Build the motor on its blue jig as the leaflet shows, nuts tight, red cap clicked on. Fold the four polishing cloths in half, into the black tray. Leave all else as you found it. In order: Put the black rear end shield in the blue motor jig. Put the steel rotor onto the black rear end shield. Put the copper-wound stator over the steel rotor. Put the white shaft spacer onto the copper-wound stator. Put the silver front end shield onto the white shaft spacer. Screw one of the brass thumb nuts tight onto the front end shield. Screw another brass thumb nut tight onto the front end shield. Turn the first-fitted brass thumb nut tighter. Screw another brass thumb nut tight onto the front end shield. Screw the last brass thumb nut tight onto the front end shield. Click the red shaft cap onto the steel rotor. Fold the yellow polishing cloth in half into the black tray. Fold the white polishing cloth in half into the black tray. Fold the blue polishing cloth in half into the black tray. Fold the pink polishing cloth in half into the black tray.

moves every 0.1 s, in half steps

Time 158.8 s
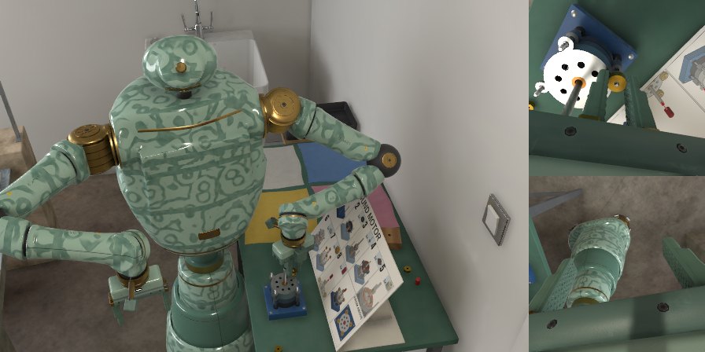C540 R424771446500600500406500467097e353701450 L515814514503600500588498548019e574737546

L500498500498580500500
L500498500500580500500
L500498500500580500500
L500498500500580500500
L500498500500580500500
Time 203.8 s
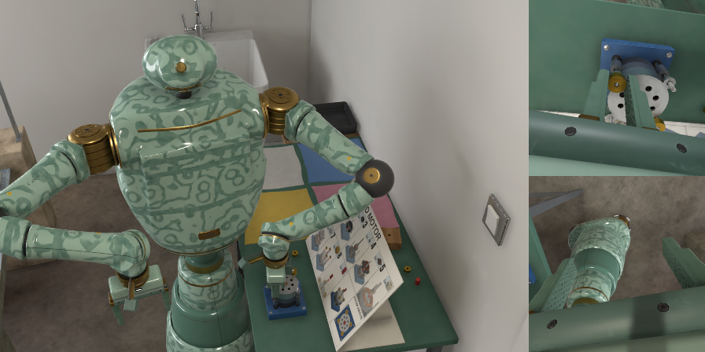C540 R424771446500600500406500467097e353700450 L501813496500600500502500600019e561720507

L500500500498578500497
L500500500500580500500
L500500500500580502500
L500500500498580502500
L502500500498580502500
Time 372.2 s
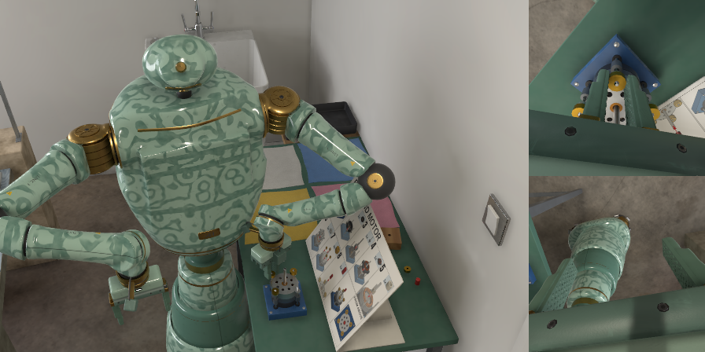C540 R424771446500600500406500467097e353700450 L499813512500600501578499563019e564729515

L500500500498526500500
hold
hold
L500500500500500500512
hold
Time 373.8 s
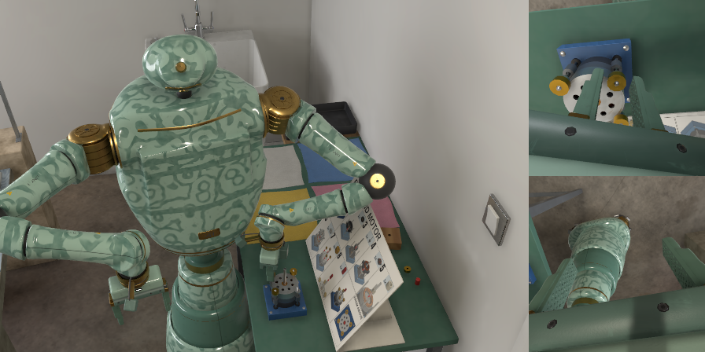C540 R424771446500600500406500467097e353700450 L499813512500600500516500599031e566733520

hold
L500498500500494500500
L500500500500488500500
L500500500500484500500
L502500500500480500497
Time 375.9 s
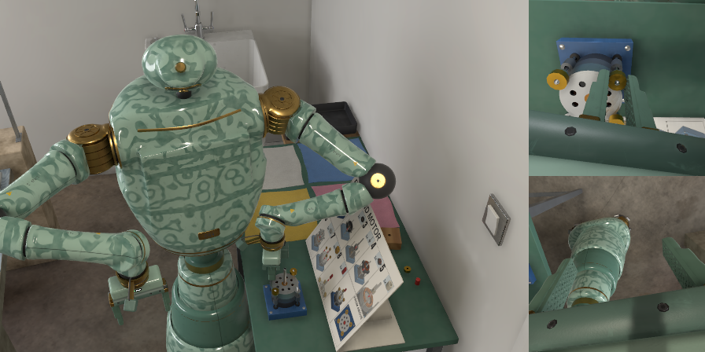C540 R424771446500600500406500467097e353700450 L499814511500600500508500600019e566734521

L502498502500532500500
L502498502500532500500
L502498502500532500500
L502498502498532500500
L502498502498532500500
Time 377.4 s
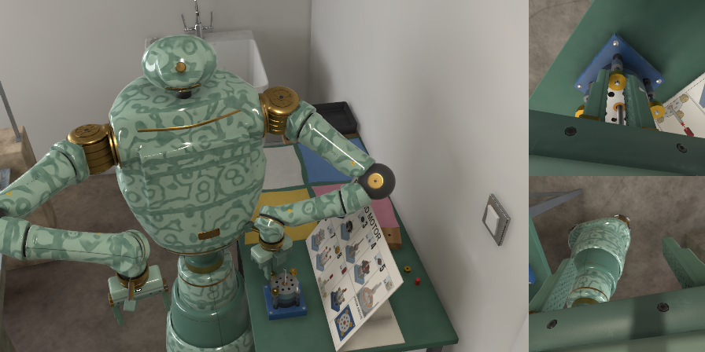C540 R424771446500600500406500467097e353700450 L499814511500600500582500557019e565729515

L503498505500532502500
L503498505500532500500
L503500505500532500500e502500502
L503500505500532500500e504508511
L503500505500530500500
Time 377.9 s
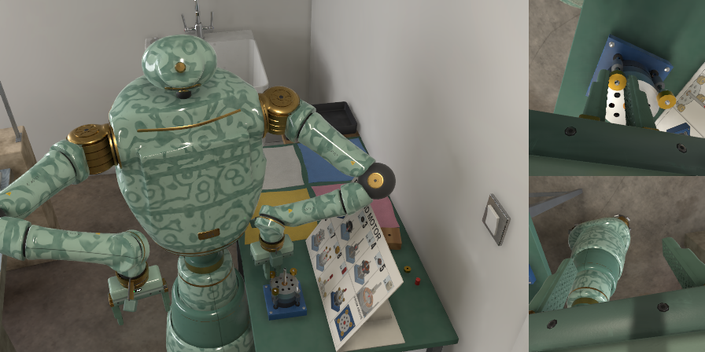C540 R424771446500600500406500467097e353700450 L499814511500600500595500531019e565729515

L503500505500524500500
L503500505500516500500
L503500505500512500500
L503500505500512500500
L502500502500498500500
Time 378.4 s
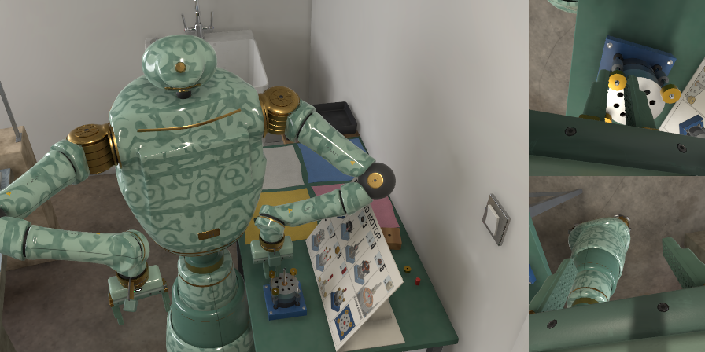C540 R424771446500600500406500467097e353700450 L499814511500600500598500519019e565728515

hold
hold
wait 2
L502500502500506500500
L502500502500512500500
L502500502500516500500
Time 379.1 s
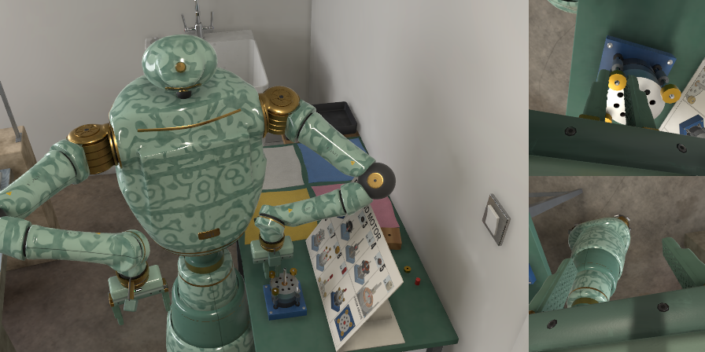C540 R424771446500600500406500467097e353700450 L499814511500600500598500518019e565728515

L502500502500518500500
L502500502500514500500
L502500502500510500500
L502500502500508500500
L502500502500506500500e503504507
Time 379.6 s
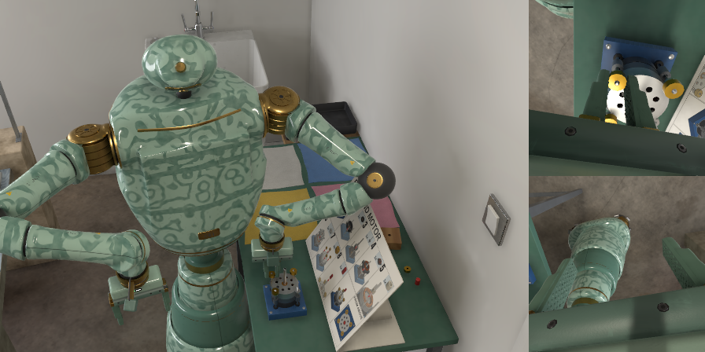C540 R424771446500600500406500467097e353700450 L499814511500600500600500508019e564728514

L502500500500506500500e502506509
L502500500500508500500e501504504
L502500500500508500500e501504504
L502500500500508500500
hold
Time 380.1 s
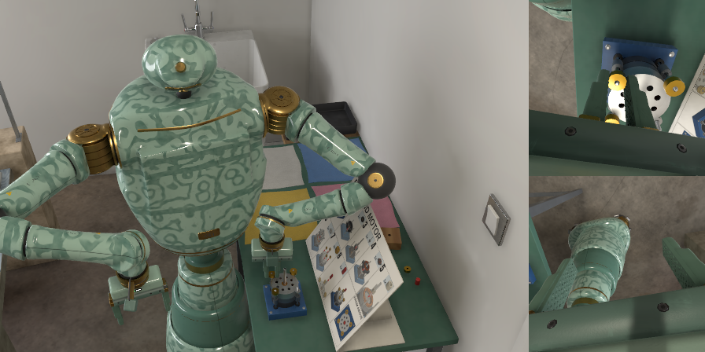C540 R424771446500600500406500467097e353700450 L499814511499600500600501503019e565729515

L502500502498506500500
L502500502498508500500e501504504
L502500502500508500500e501504506
L502500502500508500500e502502502
L502500500500508500500
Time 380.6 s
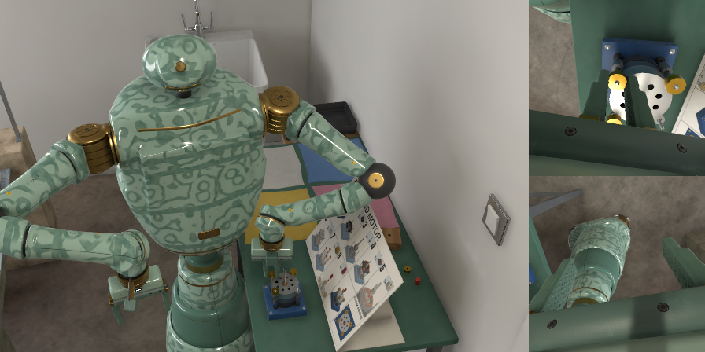C540 R424771446500600500406500467097e353700450 L499814511500600499600500499019e565729516

L502500500500508500500
L502500500500508500500
L502500502500508500500
L502500502500508500500
hold
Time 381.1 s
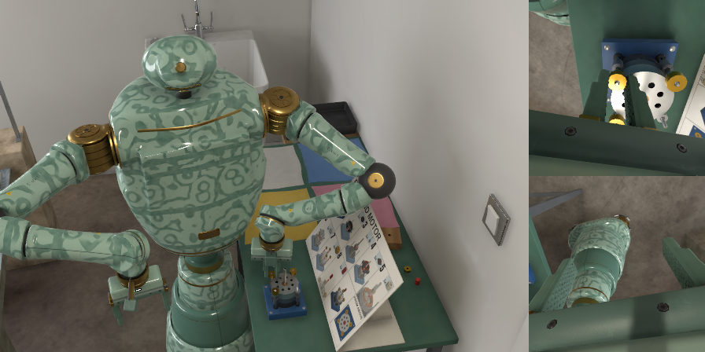C540 R424771446500600500406500467097e353700450 L499814511499600499600501493019e565729516

L502500500500506500500
L502500500500508500500
L502500500500508500500
L502500500500508500500
L502500502500508500500
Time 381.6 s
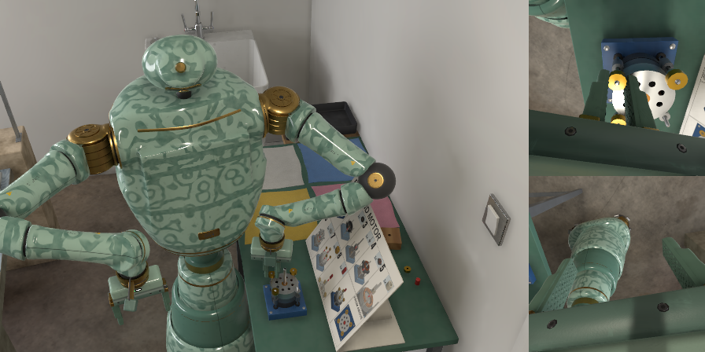C540 R424771446500600500406500467097e353700450 L499814511499600500599501489019e565729515

L502500502500508500500
L502500502500508500500
L502500500500508500500
L502500500500508500500
L502500500500508500500
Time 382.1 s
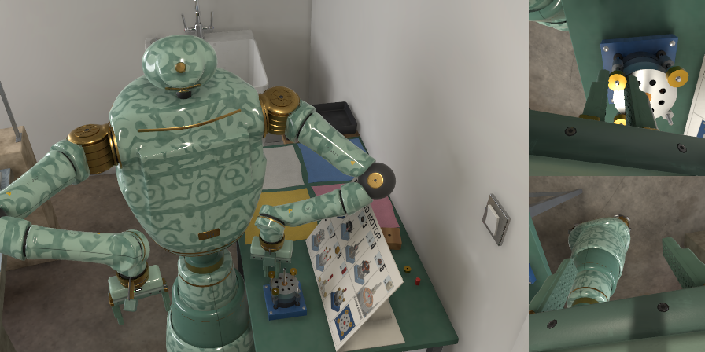C540 R424771446500600500406500467097e353700450 L499814511499600500599501484019e565728515

L502500500500508500500
hold
hold
L502500502500502500512
hold
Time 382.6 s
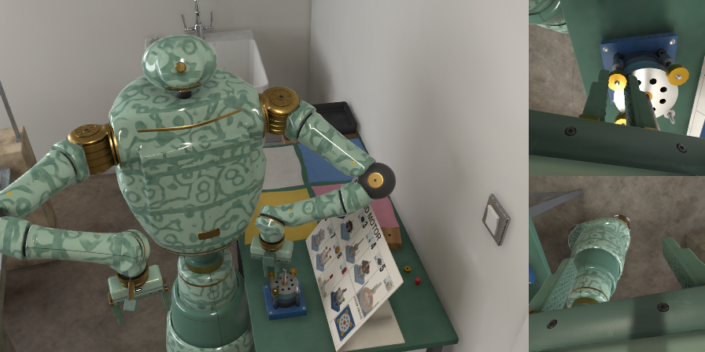C540 R424771446500600500406500467097e353700450 L499814511499600500598501481024e565728515

hold
hold
hold
hold
L500482500500484498500
L500464498500468498500
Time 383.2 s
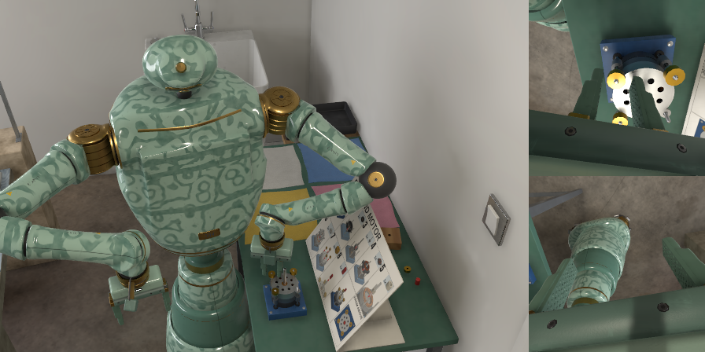C540 R424771446500600500406500467097e353700450 L499811511500600500599500488031e565728515

L500448498500452498500
L502438498500440498500
L507438495500434500500
L513444494500434500500
L522456490502434498500
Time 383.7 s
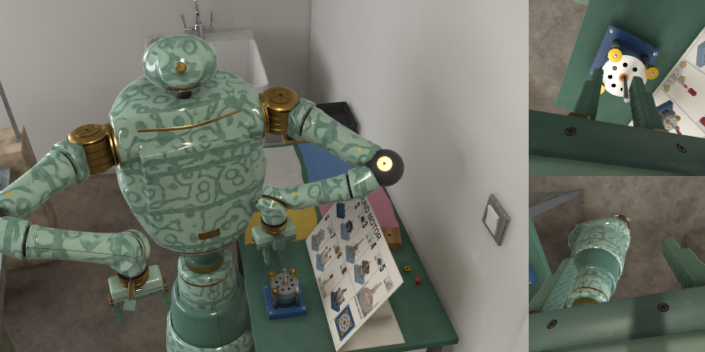C540 R424771446500600500406500467097e353700450 L501796510500600500590500543031e569719516

L532466484502434498500
L541472479500434498500
L542476479500436500500
L542476481500434500500
L543474486502434498500
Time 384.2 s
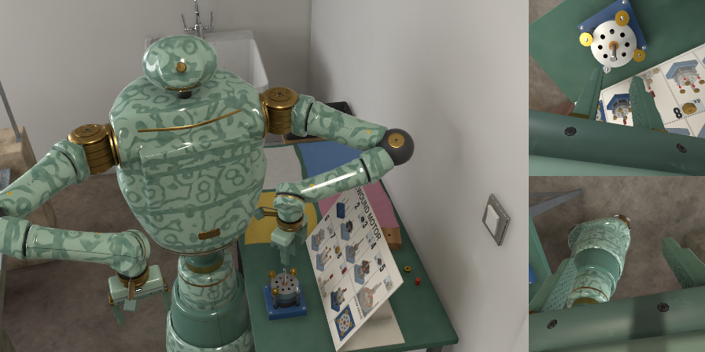C540 R424771446500600500406500467097e353700450 L512788505500600500548500588031e576711527

L544468492500434498500
L547462499500434498500
L548460505500436500500
L548462507500436500503
L548462507502434498500
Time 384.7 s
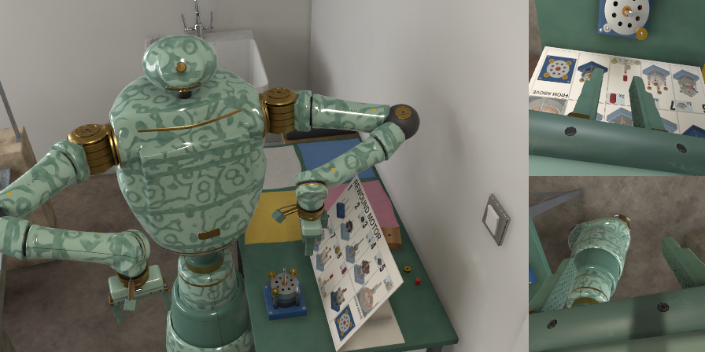C540 R424771446500600500406500467097e353700450 L525778505500600500488500599034e581704543

L548460507502434498500
L548460507500436500500
L550462507500434500500
L551466511502434498500
L554470514502436498500
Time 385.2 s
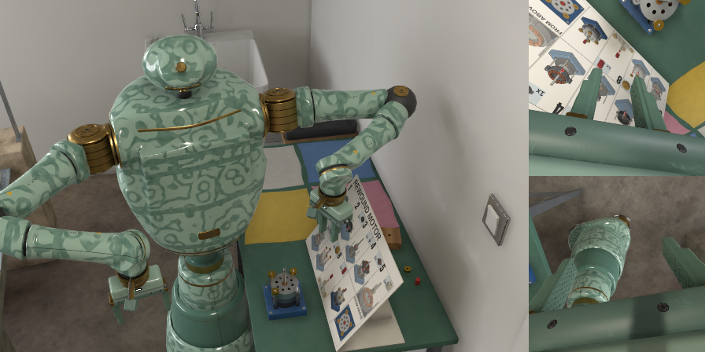C540 R424771446500600500406500467097e353700450 L538768508499600500432499574034e583701561

L558474517500434498500
L557476521500434498500
L559476521500434498500
L559476521500436500500
L559476519502436500500
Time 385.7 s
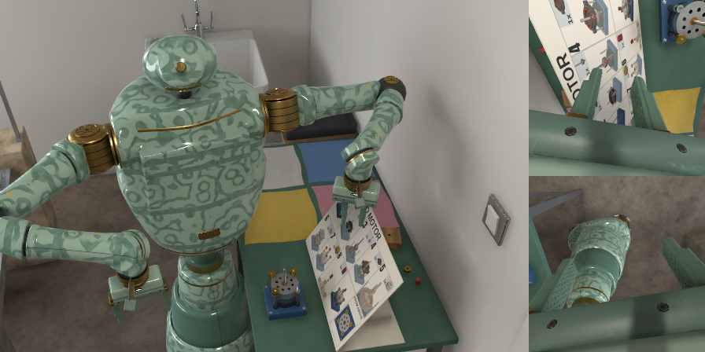C540 R424771446500600500406500467097e353700450 L554761513499600499402499521034e580705580

L559478519502434498500
L559478521502434498500
L559480523500434500500
L558490525500434500500e483516536
L560500525500434498500e485518528
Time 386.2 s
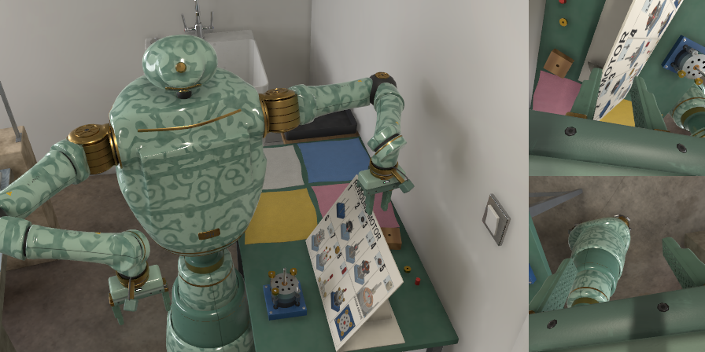C540 R424771446500600500406500467097e353700450 L570757519499600500408499460034e576708590

L562504528500434498500
L562506530500434498500
L561508532502434500500
L562508530500436500500
L560512529500438498500e488506518
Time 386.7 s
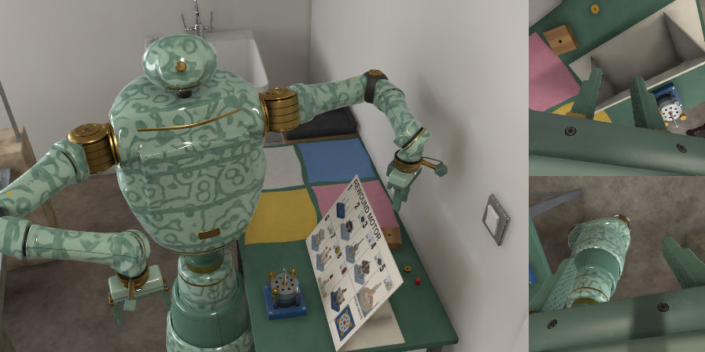C540 R424771446500600500406500467097e353700450 L587759527499600499448499414034e572709597

L554520526500442498500e491508515
L547536523500452500500e495506507
L537552519500462500500e495510507
L532562516500470498500
L528566515500474498500
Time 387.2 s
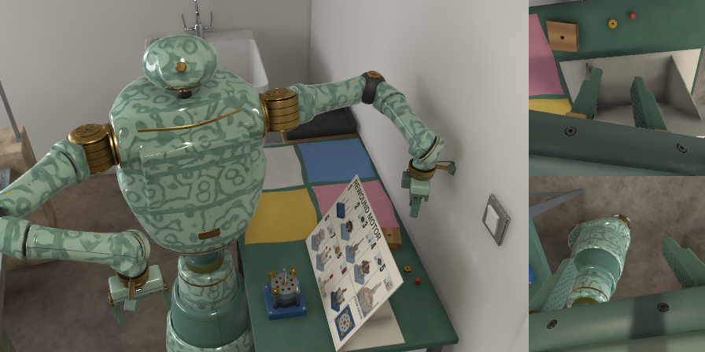C540 R424771446500600500406500467097e353700450 L598772533500600500485500401034e571711599

L522554512500480498500
L513536508500488500500
L506516503
L502504500
hold
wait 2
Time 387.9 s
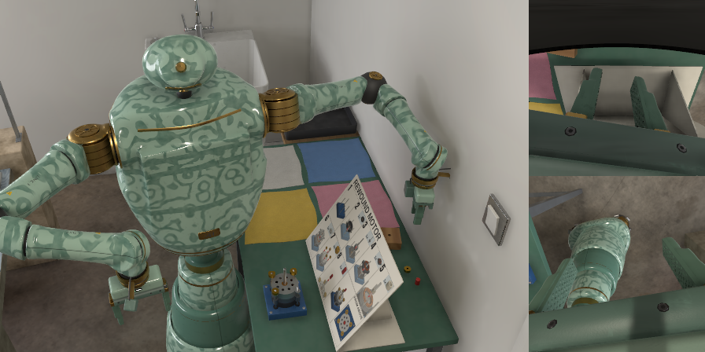C540 R424771446500600500406500467097e353700450 L601779534500600500493500400034e571711599

L500516502
L500536502e501510496
L500554502
L500566500498498498500
L502572502e514486478
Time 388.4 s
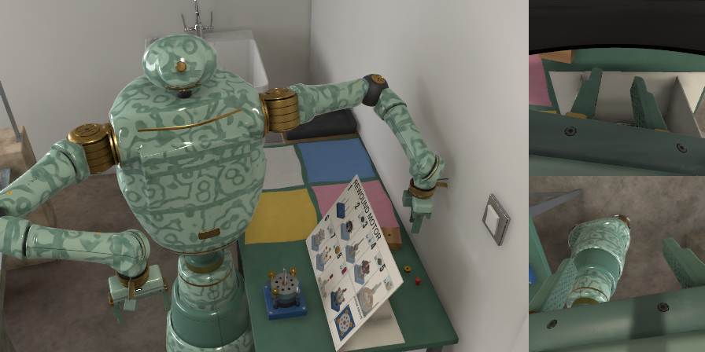C540 R424771446500600500406500467097e353700450 L601790534500600500493500400034e572712597

L502572502e520476467
L499572504e524478458
L500574502e523484451
L502574502
L504572503
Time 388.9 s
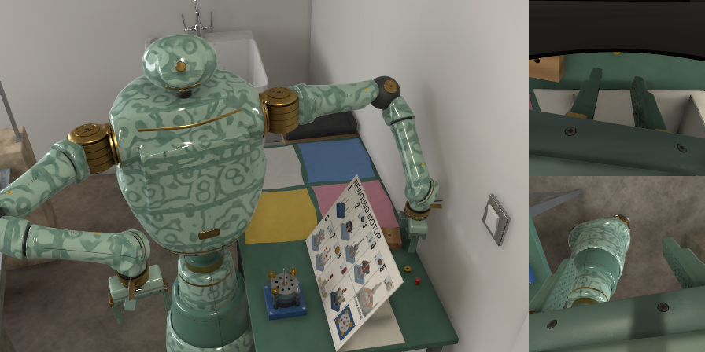C540 R424771446500600500406500467097e353700450 L601810535501600500494500400034e578708585

L504572503
L504568501e511520441
L504554501e505526462
L502538502
L500518502
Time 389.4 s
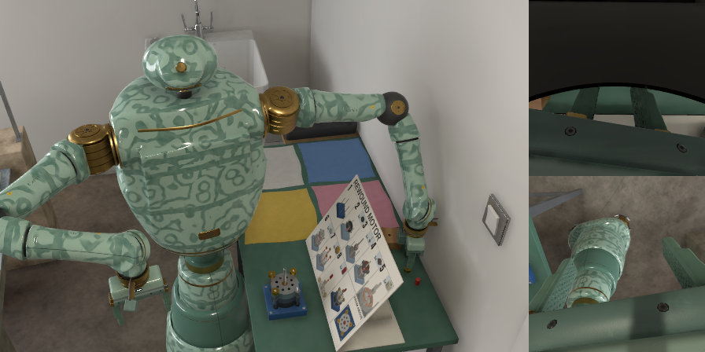C540 R424771446500600500406500467097e353700450 L602826535501600500493500400034e581713572

L500504500500500500500
hold
L500498500
L500500502
L500506500500498500500
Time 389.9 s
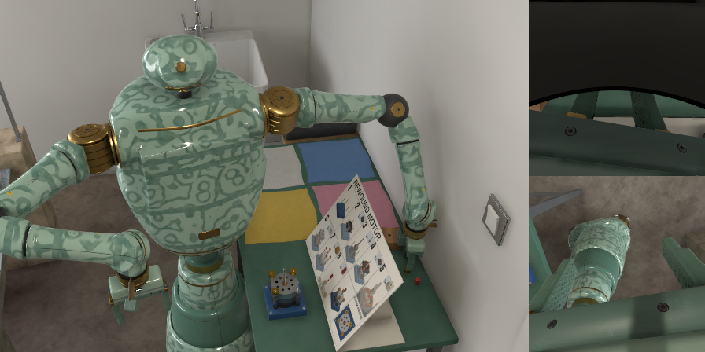C540 R424771446500600500406500467097e353700450 L602827535501600500493500400034e581713571

L500512500500496500496
L502518500500496500500
L502522498500496502500
L502524498
L502522500500498500500
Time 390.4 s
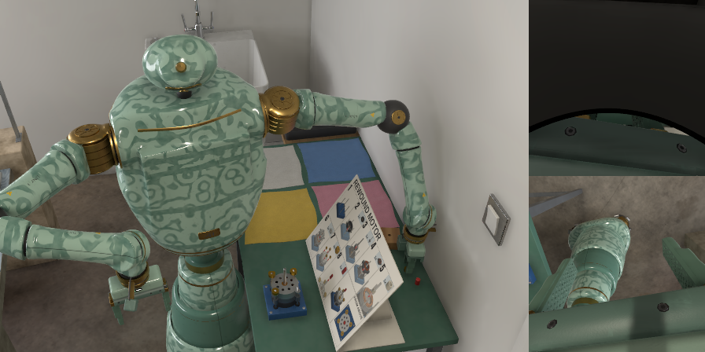C540 R424771446500600500406500467097e353700450 L603832535499600500497500400030e581716567

L500518502
L500512502
L500506500
hold
hold
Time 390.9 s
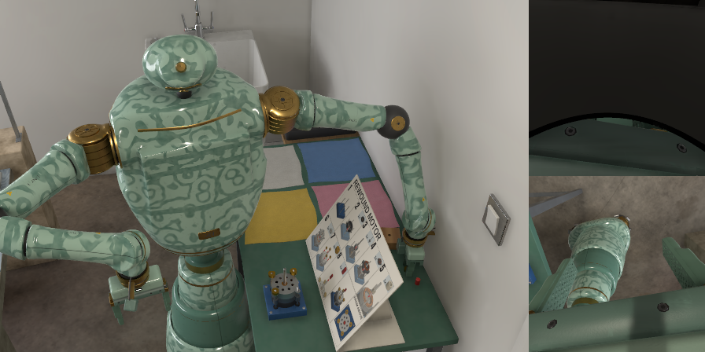C540 R424771446500600500406500467097e353700450 L603835535500600500497500400030e581718565

hold
L498498500500500500495
hold
hold
hold
L500500502500500500494
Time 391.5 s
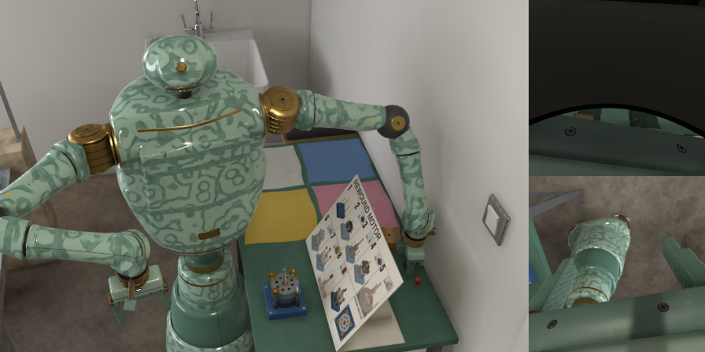C540 R424771446500600500406500467097e353700450 L603835535500600500497500400019e581718565

hold
L500500502500500500494
L500500500
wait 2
L498478500
L496454499
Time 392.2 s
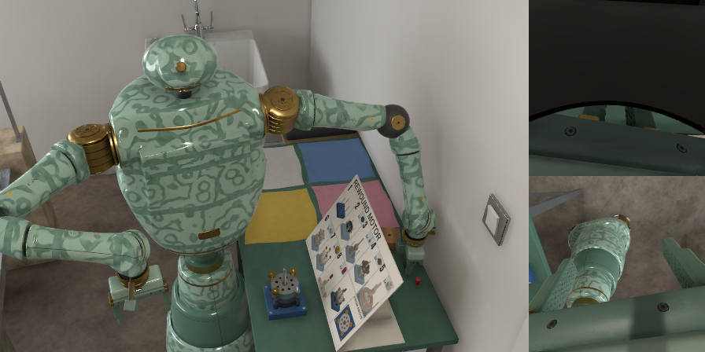C540 R424771446500600500406500467097e353700450 L603833535500600500497500400019e581717566

L492428499
L490412498
L493404497
L494402497
L496402497
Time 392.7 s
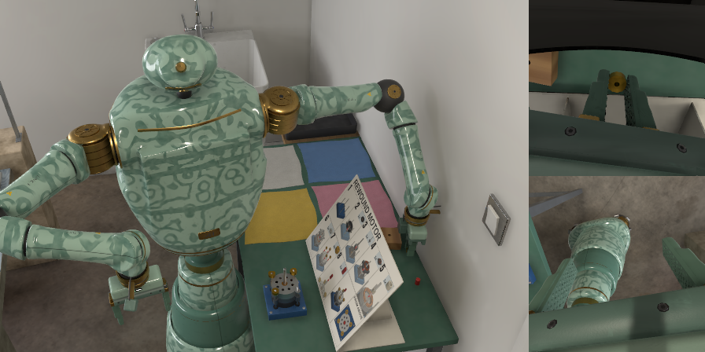C540 R424771446500600500406500467097e353700450 L601811534500600500497500400019e579707583

L496404497
L496402497
L496404497
L495406495502502500500
L489406492502506500500
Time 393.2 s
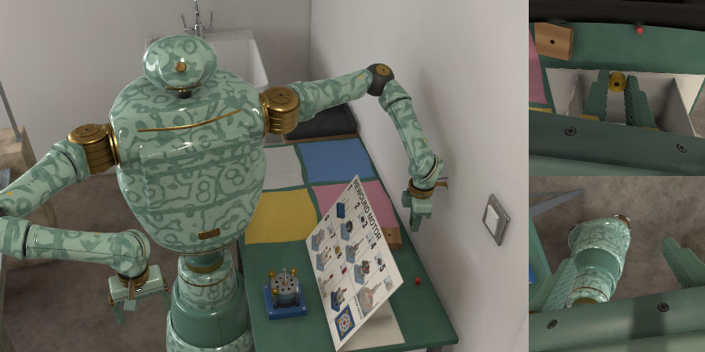C540 R424771446500600500406500467097e353700450 L600785533500600500497500400019e574702595

L480408486500510500500
L469412482500514502500
L461420479502518502500
L456432474502522500500
L447452470500528500500
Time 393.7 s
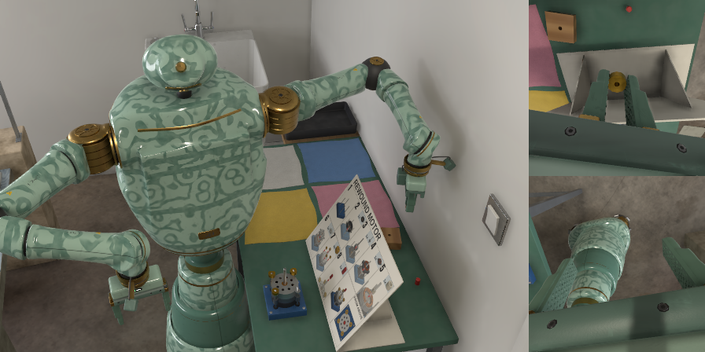C540 R424771446500600500406500467097e353700450 L592762529501600500483500401019e572699598

L437472466500532502500
L433484465502534502500e515512476
L433490465502534502500
L433492465500534502500
L433496465500534502500
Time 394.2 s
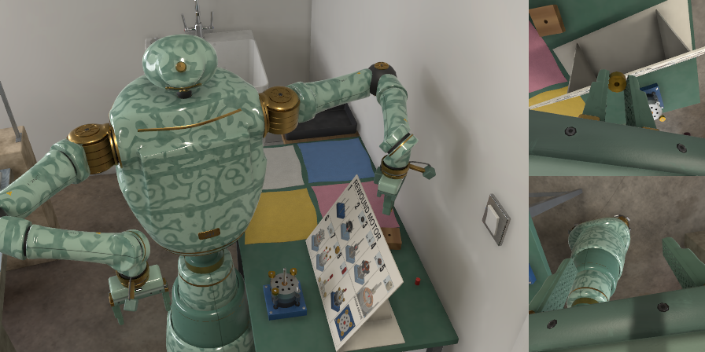C540 R424771446500600500406500467097e353700450 L575758519501600500454501411019e576701591

L433508467500532500500
L431524469500530500500
L430540471500530502500
L430550471498528502500
L428556472498528502500
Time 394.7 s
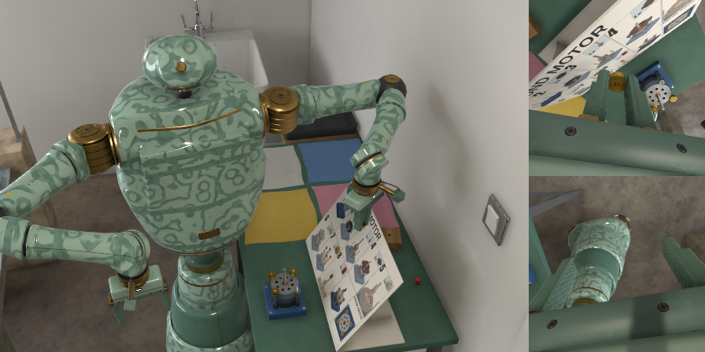C540 R424771446500600500406500467097e353700450 L557766510501600500431501428019e581704578

L430556473500528502500
L430558473500528500500
L430558473498528500500
L430556473498528502500
L429556475500526502500e493540419
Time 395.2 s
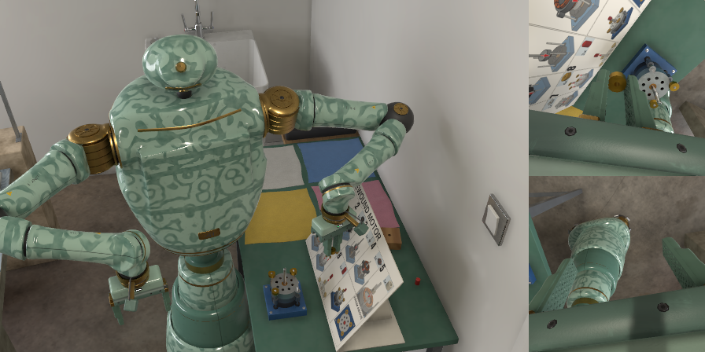C540 R424771446500600500406500467097e353700450 L538782503501600500414501449019e582714558

L431560479500522500500
L434562484498518500500
L437568488498516502500
L443568491500512502500
L458556496500506500500
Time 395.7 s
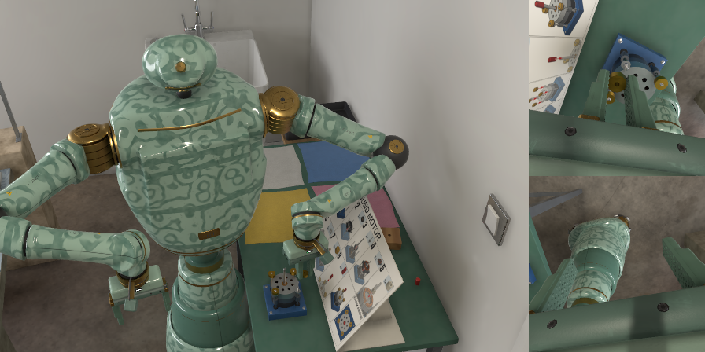C540 R424771446500600500406500467097e353700450 L520800498500600500407500464019e576727539

L475540502
L489522502
L498506502500502502500
hold
L502498500500500500500
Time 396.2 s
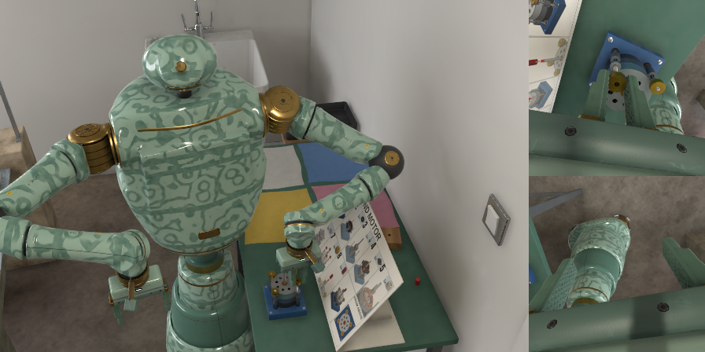C540 R424771446500600500406500467097e353700450 L517806498500600500406500466019e574732537

hold
L500500500
L500502502
L500504502
L502506502
L502506502
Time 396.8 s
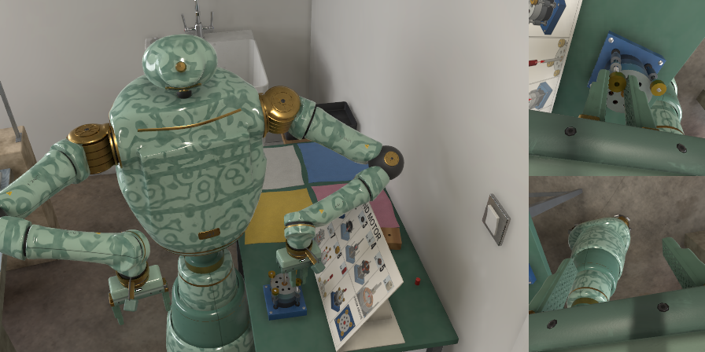C540 R424771446500600500406500467097e353700450 L517807498500600500406500465019e574732537

L500506502
L500506500
L500506500
L500506500
L500506502
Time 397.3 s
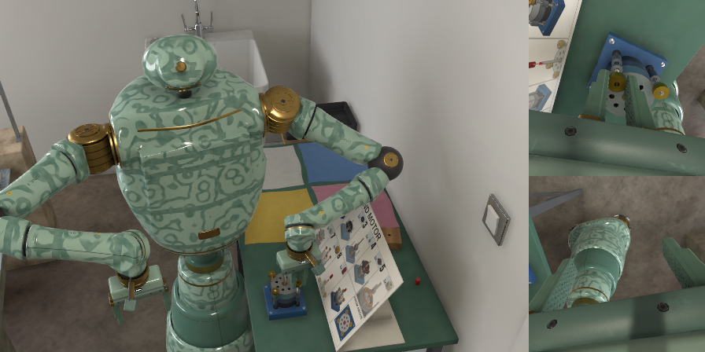C540 R424771446500600500406500467097e353700450 L517808498500600500406500465019e574733538

L500506502
L500506500
L500506500
L500506500
L500506502
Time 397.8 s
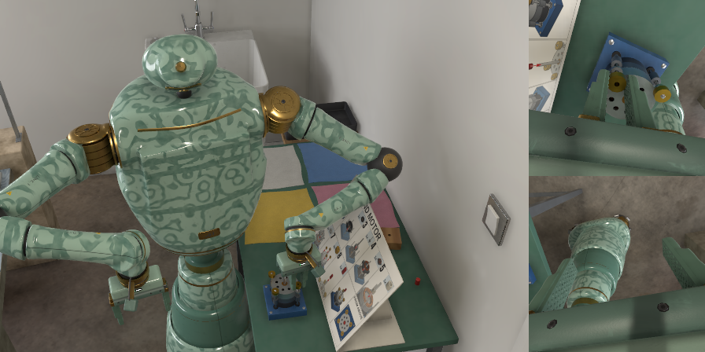C540 R424771446500600500406500467097e353700450 L517810498500600500406500465019e574734538

L500506500
L500506500
L500506500
L500506500
L500506500
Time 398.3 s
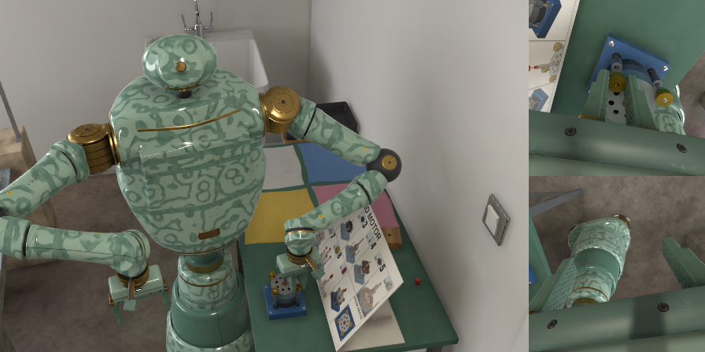C540 R424771446500600500406500467097e353700450 L517812498500600500406500465019e573735538

L500506500
L500506500
hold
L500500500
hold
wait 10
